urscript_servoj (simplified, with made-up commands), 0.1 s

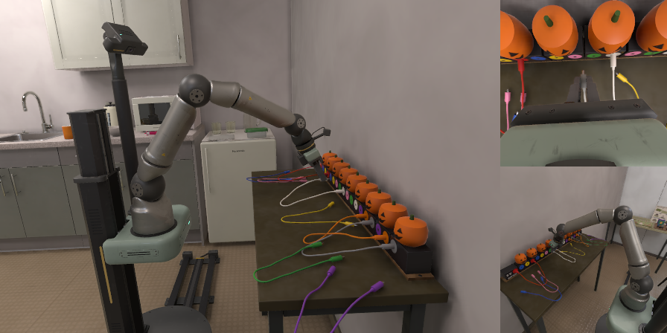R joints 24 30 40 95 -35 38 28, 665 50 76, 45 2 -89, 4 -100 0, 10. Torso joints 363. Base. Camera 403 -1018 418, 0 97 -26, 100 -1 -5
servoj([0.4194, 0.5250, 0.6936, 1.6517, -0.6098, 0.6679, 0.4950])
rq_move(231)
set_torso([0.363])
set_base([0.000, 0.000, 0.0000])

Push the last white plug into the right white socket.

servoj([0.5463, 0.5264, 0.7244, 1.6617, -0.5700, 0.6531, 0.3790])
rq_move(254)
set_base([0.000, 0.000, 0.0006])
